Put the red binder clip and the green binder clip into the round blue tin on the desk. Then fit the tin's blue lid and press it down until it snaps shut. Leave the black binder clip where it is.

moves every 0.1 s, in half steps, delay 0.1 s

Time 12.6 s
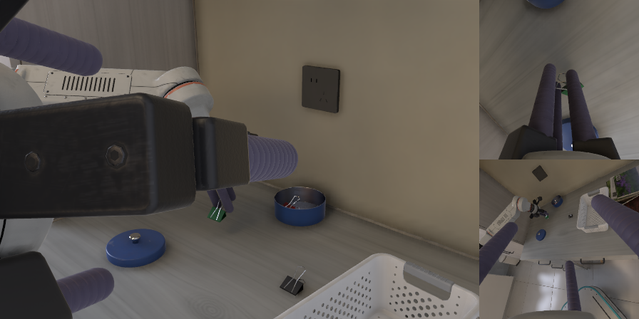C522 R485519308535536587594484469116e443478158 L489602461525593528535518408020e374534433

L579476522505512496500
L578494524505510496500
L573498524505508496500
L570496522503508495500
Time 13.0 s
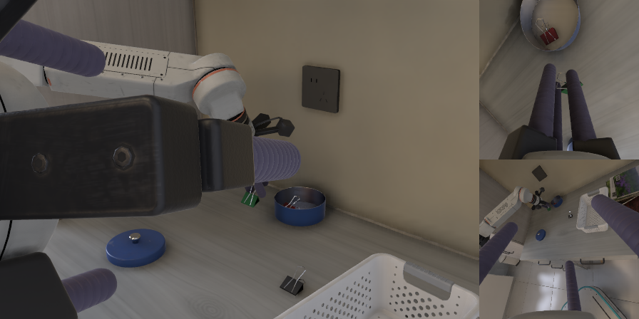C522 R485519308535536586594484469116e443478158 L504599465529592528529520406020e389522436

L570498522503508495500
L572500521505508496500
L573502519505508496500
L560500515503508495500
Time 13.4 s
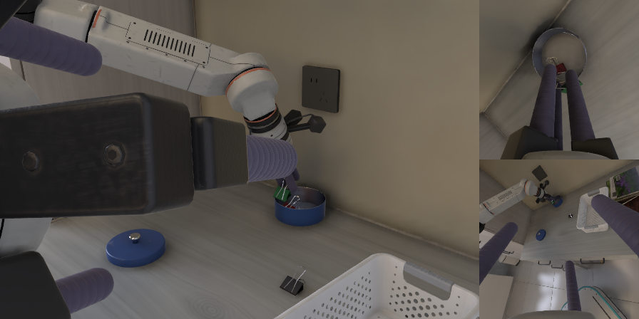C522 R485519308535536586594484469116e443478158 L520599471532590529524522405018e409507433

L539500511
L517498506
L503496499501502498500
hold
